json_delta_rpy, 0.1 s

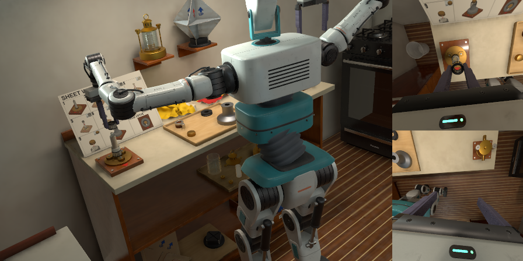R 311 -401 1218, 0 0 -100, 0 -100 0, 128. L 362 564 1037, 0 -1 -100, 24 -97 1, 36. Base. Camera -1112 752 1648, 84 -31 -44, -40 -90 -13

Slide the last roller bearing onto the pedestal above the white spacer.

{"left": {"position": {"x": 0.1, "y": 1.2, "z": -2.3}, "rotation": {"roll": 0.1, "pitch": 0.1, "yaw": 0.0}, "grip": 0.00}}
